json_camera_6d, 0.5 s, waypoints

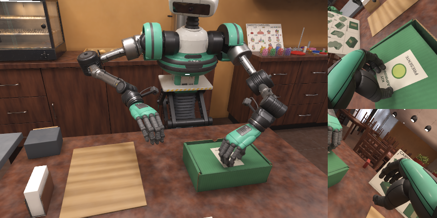R -27 99 713, 25 97 -1, 46 -13 -88, 41, tips 15 18 124, 21 75 125, 4 75 125, -12 76 121, -27 78 109. L 237 171 753, -3 90 43, 96 -10 28, 44, tips 16 -15 124, 21 -74 125, 4 -73 124, -13 -74 122, -28 -77 109. Base. Camera 1331, 2 -90 -44
{"right": {"position": [-0.027, 0.099, 0.713], "rotation": [0.853, -0.218, 0.475, 0.457, -0.132, -0.880], "gripper": 0.041, "thumb": [0.015, 0.018, 0.124], "index": [0.021, 0.075, 0.125], "middle": [0.004, 0.075, 0.125], "ring": [-0.012, 0.076, 0.121], "little": [-0.027, 0.078, 0.109]}, "left": {"position": [0.237, 0.171, 0.753], "rotation": [-0.292, -0.423, 0.858, 0.956, -0.099, 0.276], "gripper": 0.044, "thumb": [0.016, -0.015, 0.124], "index": [0.021, -0.074, 0.125], "middle": [0.004, -0.073, 0.124], "ring": [-0.013, -0.074, 0.122], "little": [-0.028, -0.077, 0.109]}, "base": [0.000, 0.000, 0.000]}

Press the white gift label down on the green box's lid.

{"right": {"position": [-0.026, 0.101, 0.713], "rotation": [0.852, -0.219, 0.475, 0.457, -0.131, -0.880], "gripper": 0.041, "thumb": [0.015, 0.018, 0.124], "index": [0.021, 0.075, 0.125], "middle": [0.004, 0.075, 0.125], "ring": [-0.012, 0.075, 0.121], "little": [-0.027, 0.077, 0.109]}, "left": {"position": [0.238, 0.166, 0.746], "rotation": [-0.293, -0.420, 0.859, 0.956, -0.102, 0.276], "gripper": 0.027, "thumb": [0.016, -0.028, 0.123], "index": [0.021, -0.068, 0.124], "middle": [0.004, -0.072, 0.125], "ring": [-0.013, -0.069, 0.122], "little": [-0.028, -0.071, 0.109]}, "base": [0.000, 0.000, -0.001]}
